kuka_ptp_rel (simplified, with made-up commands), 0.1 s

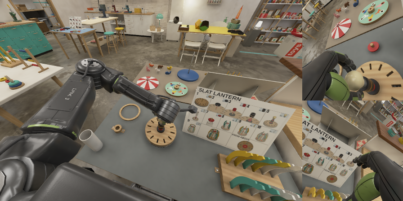R joints -5 101 45 130 91 -93 59, 351 -342 1195, 1 0 -100, 97 -25 1, 96, tips 15 -12 123, 21 106 124, 4 106 125, -13 107 122, -28 104 102. L joints 95 21 -105 122 56 -98 125, 412 57 960, 0 -1 -100, -92 -39 0, 50, tips 15 -14 124, 23 -80 125, 6 -80 125, -10 -40 66, -21 -39 60. Torso joints 445. Base. Head 17 46. Camera 99 22 1416, 67 21 -72, 30 -96 0

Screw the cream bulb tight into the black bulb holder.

R: PTP_REL {A1 0.03, A2 0.19, A3 0.07, A4 -0.09, A5 0.16, A6 0.00, A7 0.03}
L: PTP_REL {A1 1.29, A2 -2.54, A3 -0.98, A4 -3.12, A5 5.20, A6 -1.49, A7 7.31}
L: GRIP(41.3)
L: SET_thumb({thumb_x 0.1, thumb_y -2.5, thumb_z 0.0})
L: SET_index({index_x 0.0, index_y 2.4, index_z 0.0})
L: SET_middle({middle_x 0.0, middle_y 2.5, middle_z 0.0})
SET_torso({t1 -0.9})
